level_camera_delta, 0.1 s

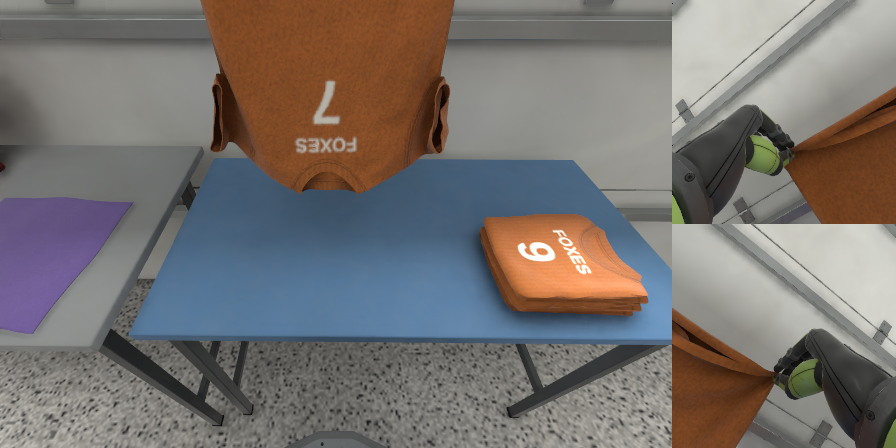R 147 -98 488, -11 59 80, -9 -80 59, 0, tips 17 34 124, 21 49 125, 4 47 125, -13 47 122, -28 48 110. L -161 -98 492, 11 59 80, -9 81 -59, 0, tips 16 -35 123, 22 -49 125, 6 -48 126, -12 -47 122, -27 -48 109. Base. Head 0 47. Camera 1269, 0 73 68, 100 0 0

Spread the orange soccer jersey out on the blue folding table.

R501579454485500501500t504536482i497478488m501490494r500501500l500500500 L500580454485500500500t504464482i497522489m499512493l500500500 B500500500 E499500
